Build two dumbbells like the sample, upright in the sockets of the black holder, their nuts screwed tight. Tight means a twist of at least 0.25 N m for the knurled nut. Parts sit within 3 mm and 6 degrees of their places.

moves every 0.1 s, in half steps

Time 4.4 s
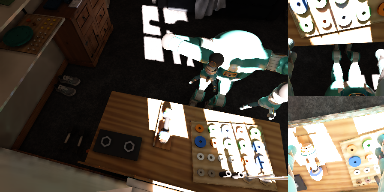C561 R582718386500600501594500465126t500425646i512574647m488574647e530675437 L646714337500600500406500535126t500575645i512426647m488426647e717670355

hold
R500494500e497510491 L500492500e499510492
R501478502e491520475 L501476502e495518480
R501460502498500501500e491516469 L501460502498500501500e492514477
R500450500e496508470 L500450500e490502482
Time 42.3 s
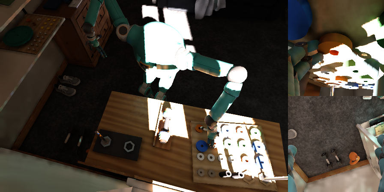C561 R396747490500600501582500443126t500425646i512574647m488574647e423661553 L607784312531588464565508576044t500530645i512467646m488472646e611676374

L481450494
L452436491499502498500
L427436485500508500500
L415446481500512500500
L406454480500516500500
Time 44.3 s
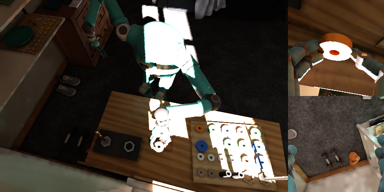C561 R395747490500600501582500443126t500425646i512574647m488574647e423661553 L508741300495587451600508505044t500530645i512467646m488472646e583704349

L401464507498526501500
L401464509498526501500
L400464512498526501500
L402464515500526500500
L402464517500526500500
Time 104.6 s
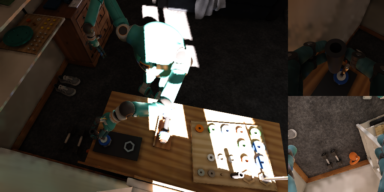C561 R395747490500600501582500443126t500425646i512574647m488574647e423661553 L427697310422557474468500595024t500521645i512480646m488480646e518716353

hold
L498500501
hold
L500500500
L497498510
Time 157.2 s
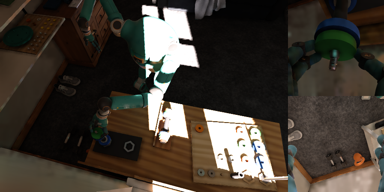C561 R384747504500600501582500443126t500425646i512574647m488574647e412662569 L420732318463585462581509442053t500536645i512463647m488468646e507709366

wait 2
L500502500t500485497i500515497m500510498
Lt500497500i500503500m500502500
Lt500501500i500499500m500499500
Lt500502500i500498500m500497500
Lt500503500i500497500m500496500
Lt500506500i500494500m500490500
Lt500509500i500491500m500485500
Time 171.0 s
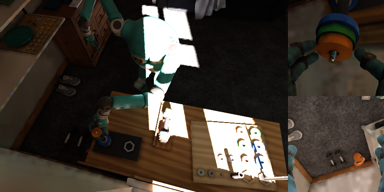C561 R384747504500600501582500443126t500425646i512574647m488574647e412662569 L421729318460584463580512441063t500540645i512459646m488461646e508707365

Lm500498500
Li500501500
hold
L501496502
L510484509
L523470517501498502500
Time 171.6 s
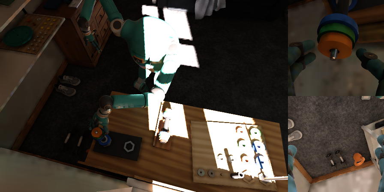C561 R384747504500600501582500443126t500425646i512574647m488574647e412662569 L421727319460584463580512441066t500542646i512459647m488459647e509707365

L547462526508488504500
L567462528513476506500
L579478515520458508500
L583500496529444511500e550510487
L584520479534432513500e547516490
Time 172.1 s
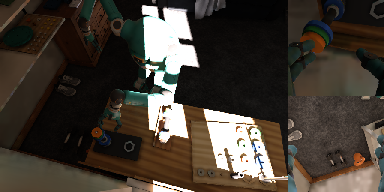C561 R384747504500600500582500443126t500425646i512574647m488574647e412662569 L442721323466587465593527477066t500542646i512459647m488459647e521709361

L584532468537422515500e544524493
L583534465535420515500
L585530464534418513500
L587524463532418512500e547500494
L587522463529418511500e554486492
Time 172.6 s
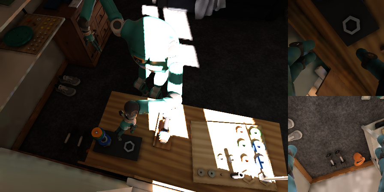C561 R384747504500600500582500443126t500425646i512574647m488574647e412662569 L463729314476593472580535549066t500542646i512459647m488459647e534714359

L587520463527416510500e553484494
L586526466528416507500e550486497
L581536465526416508500e542494500
L574550468523416507500
L568560470521414505500
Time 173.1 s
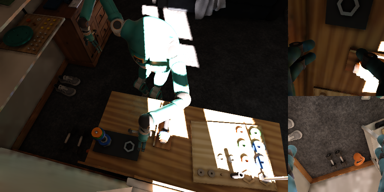C561 R384747504500600500582500443126t500425646i512574647m488574647e412662569 L486738305487597482515520597066t500542646i512459647m488459647e546712359

L563570474520414504500
L557574476520414502500
L553576477519414500500
L552578478516414497500
L552580478513416495500
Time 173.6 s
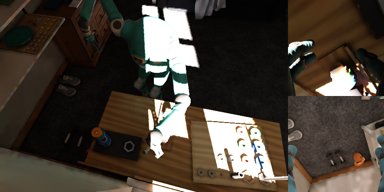C561 R384747504500600501582500443126t500425646i512574647m488574647e412662569 L502758298496600494438503578066t500542646i512459647m488459647e547720360

L550584478511428496500
L548582479509446497500
L539566484505470496500
L528544490499488498500
L513522495
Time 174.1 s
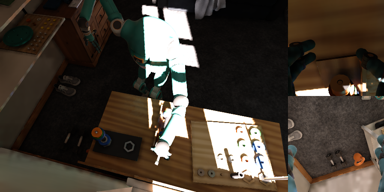C561 R384747504500600501582500443126t500425646i512574647m488574647e412662569 L514778294500600500411500545066t500542646i512459647m488459647e545725361

L506506498500500500500
L499500498500500500500
hold
hold
B499502500
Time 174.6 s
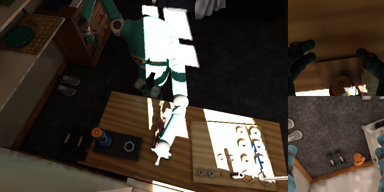C561 R384747504500600501582500443126t500425646i512574647m488574647e412662569 L514778294500600500411500545066t500542646i512459647m488459647e545725361

B499506500
B498510500
B497513500
B495517500
B494521500
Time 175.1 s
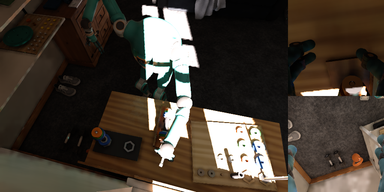C561 R391747502501600501582500443126t500425646i512574647m488574647e417662567 L520778291500600500411500545066t500542646i512459647m488459647e551725359

B494524500
L502500499 B493527500
B493530500
B492532500
B491533500
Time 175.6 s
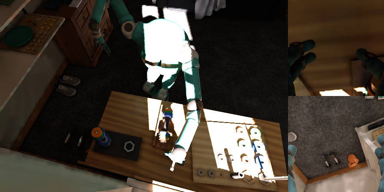C561 R404747497501600501582500443126t500425646i512574647m488574647e432662561 L534778286500600500411500545066t500542646i512459647m488459647e566725354

B491535500
B491537500
B490538500
B490538500
B490538500
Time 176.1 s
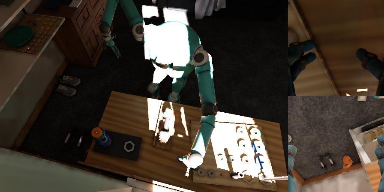C561 R424747489500600501582500443126t500425646i512574647m488574647e451662554 L554778279500600500411500545066t500542646i512459647m488459647e585725346

B491538500
B491537500
B491535500
B491534500
B492532500
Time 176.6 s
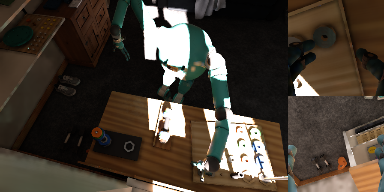C561 R445747482500600501582500443126t500425646i512574647m488574647e471662547 L575778271500600500411500545066t500542646i512459647m488459647e605725339

B492530500
B493527500
B494524500
B495521500
B496517500
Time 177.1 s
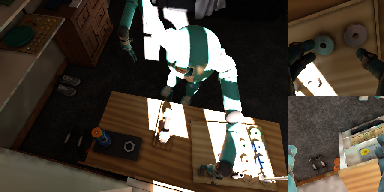C561 R458747477500600501582500443126t500425646i512574647m488574647e485662541 L588778266500600500411500545066t500542646i512459647m488459647e619725334

B497513500
B497510500
B498506500
hold
hold
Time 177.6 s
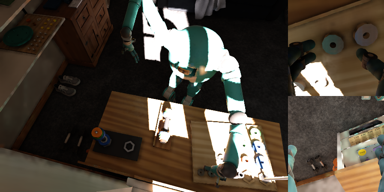C561 R462747475500600501582500443126t500425646i512574647m488574647e489662540 L591778265500600500411500545066t500542646i512459647m488459647e623725332

Lt500499500i500501500m500501500
L506508498t500495500i500505500m500505500
L511518496
L509532497t500495500i500505500m500505500
L504538499500502500500i500502500m500502500
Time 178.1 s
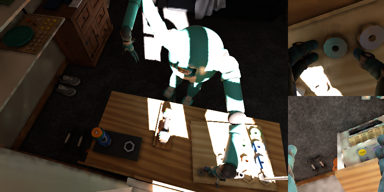C561 R462747475500600501582500443126t500425646i512574647m488574647e489662540 L593783264500600500411500545056t500537646i512464647m488463647e623726332

L500534500t500489498i500508499m500508499
L500526500t500496499i500503500m500503500
L500514500t500501500i500501500m500501500
hold
Li500498500
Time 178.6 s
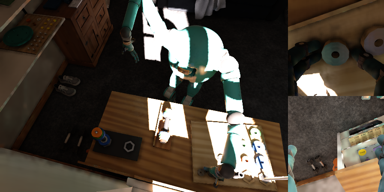C561 R462747475500600501582500443126t500425646i512574647m488574647e489662540 L593787264500600500411500546049t500534645i512468646m488467646e622728333

Li500497500
Lt500496500i500503500m500503500
Lt500495500m500504500
hold
Lt500495500i500504500m500504500
Lt500495500i500504500m500504500
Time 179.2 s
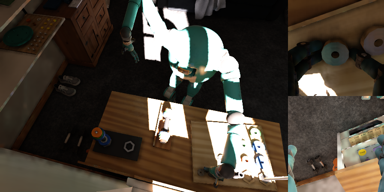C561 R462747475500600501582500443126t500425646i512574647m488574647e489662540 L593787264500600500411500546041t500529645i512471646m488471646e622728333

Lt500495500i500504500m500504500
Lt500495500i500504500m500504500
Lt500499500i500500501m500499500
Lt500492498i500505499m500505499
Lt500484495i500511497m500512497
Lt500478492i500516495m500517495
hold
Lt500479492i500516495m500518495
hold
Li500516496
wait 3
L500500500
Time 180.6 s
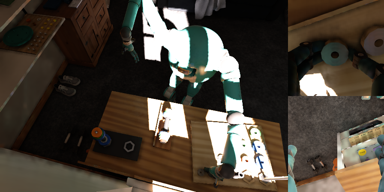C561 R462747475500600501582500443126t500425646i512574647m488574647e489662540 L593787264500600500411500546033t500525645i512475646m488473646e622728333

L500484500
L499462503
L489432506500494500500
L477412514500488500500
L464408523500482500500
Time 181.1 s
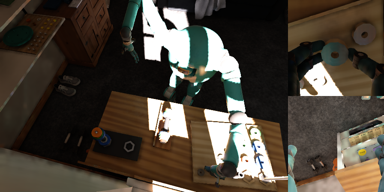C561 R462747475500600501582500443126t500425646i512574647m488574647e489662540 L590774266500600500409500542033t500525645i512475646m488473646e624725332

L453416529500478500500
L450418532502476499500
L446418534502474499500e483466493
L446420534500474500500e488454489
L449418535500476500500e488446489
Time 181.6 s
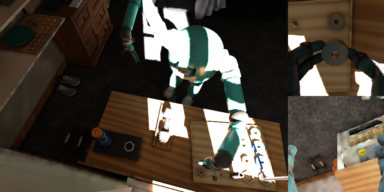C561 R462747475500600501582500443126t500425646i512574647m488574647e489662540 L577752274500600499402500520033t500525645i512475646m488473646e621717330

L449420535502476499500e485438493
L446418534501474502500e478434493
L446418534501474502500e475434496
L447420536500476500500e470430498
L449420535502478499500e465430504
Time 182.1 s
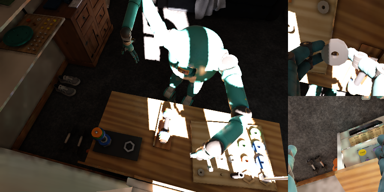C561 R462747475501600501582500443126t500425646i512574647m488574647e489662540 L562730284500600500400500497033t500525645i512475646m488473646e615700329

L452424532500480500500e468426507
L462442524500488500500e475440509
L474458516e477464508
L486476509e487480505
hold
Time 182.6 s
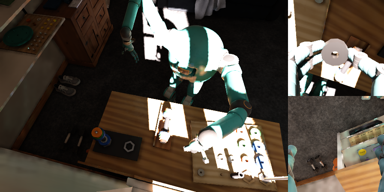C561 R462747475500600501582500443126t500425646i512574647m488574647e489662540 L553715290500600500401500487033t500525645i512475646m488473646e608686331

hold
hold
hold
B500499500
B501497500
L498500501500498500500 B503494500
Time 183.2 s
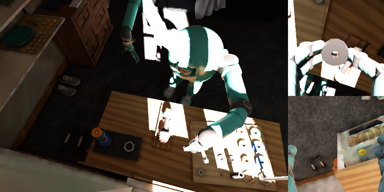C561 R461747475500600501582500443126t500425646i512574647m488574647e488662540 L553716290500600500401500487033t500525645i512475646m488473646e608686331

B504491500
L498500501500500500500 B504488500
B505485500
B506483500
L498498501 B507481500
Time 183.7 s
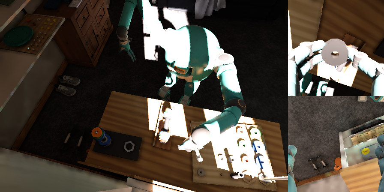C561 R454747477500600501582500443126t500425646i512574647m488574647e481662542 L546716292500600500401500487033t500525645i512475646m488473646e601686333

B508479500
B509476500
L498498501 B510474499
B510472499
B511471500
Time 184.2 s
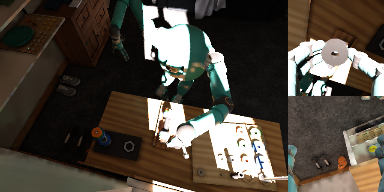C561 R440747481500600501582500443126t500425646i512574647m488574647e468662545 L531716296500600500401500487033t500525645i512475646m488473646e587686336

B512469500
B512467500
B512466500
B513465500
B514463500
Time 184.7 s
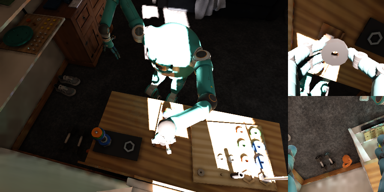C561 R421747486500600501582500443126t500425646i512574647m488574647e449662550 L513716301500600500401500487033t500525645i512475646m488473646e568686341

B514462500
B514462500
B515461499
B515461499
B515461500
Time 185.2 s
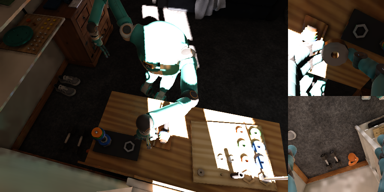C561 R399747492500600501582500443126t500425646i512574647m488574647e427662556 L490716306500600500401500487033t500525645i512475646m488473646e546686347

B515461500
B515460500
B514460500
B514461500
B514462499
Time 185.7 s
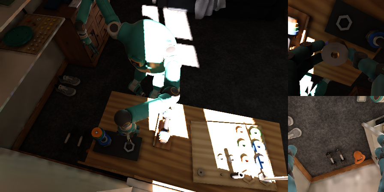C561 R377747498501600501582500443126t500425646i512574647m488574647e405662562 L468716312500600500401500487033t500525645i512475646m488473646e523686353

B514463499
Lt500480493i500517495 B513464500
B513466500
B513467500
B512468500
